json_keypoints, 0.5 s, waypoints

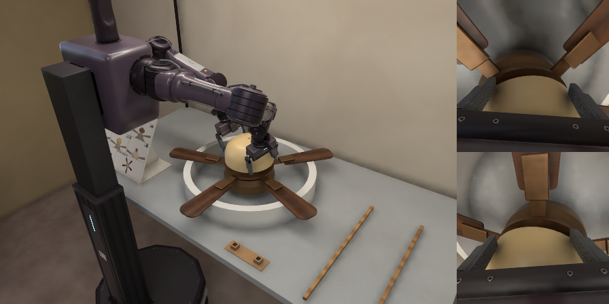R 395 -365 158, 26 12 -96, -93 28 -22, 110. L 453 -179 154, 15 -23 -96, 94 -28 21, 110. Base. Camera -551 -1049 944, 63 57 -53, 65 -76 -4
{"right": {"points": [363.5, -379.4, 272.5, 455.9, -383.3, 172.1, 334.6, -346.7, 143.2]}, "left": {"points": [435.2, -152.2, 269.6, 514.2, -197.7, 168.1, 392.6, -161.1, 140.3]}, "base": [0.0, 0.0, 0.000]}

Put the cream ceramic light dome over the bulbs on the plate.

{"right": {"points": [365.5, -371.8, 267.3, 459.2, -370.4, 168.1, 337.7, -334.3, 139.1]}, "left": {"points": [429.6, -160.6, 267.3, 507.7, -211.1, 167.3, 386.1, -175.0, 138.7]}, "base": [0.0, -0.1, 0.000]}
